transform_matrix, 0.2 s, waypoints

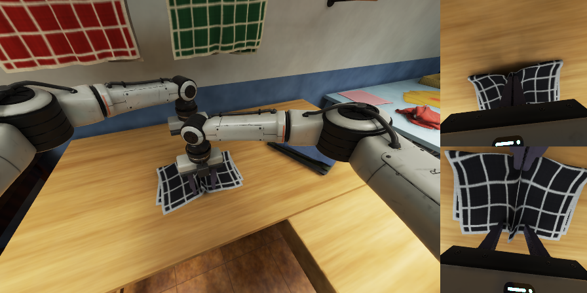R 450 58 817, 0 0 -100, 31 -95 0, 59. L 576 106 869, -1 1 -100, 32 -95 -1, 2. Base. Head 0 42. Camera 154 0 1287, 74 0 -67, 0 -100 0
right matrix: 0.949 0.315 0.002 0.450 0.315 -0.949 -0.002 0.058 0.001 0.003 -1.000 0.817; gripper: 0.059
left matrix: 0.948 0.318 -0.010 0.576 0.318 -0.948 0.005 0.106 -0.007 -0.008 -1.000 0.869; gripper: 0.002
base: 0.000 0.000 0.000
head: -0.002 0.734

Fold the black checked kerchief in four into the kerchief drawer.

right matrix: 0.949 0.314 0.003 0.451 0.314 -0.949 -0.001 0.058 0.002 0.002 -1.000 0.817; gripper: 0.051
left gripper: 0.001
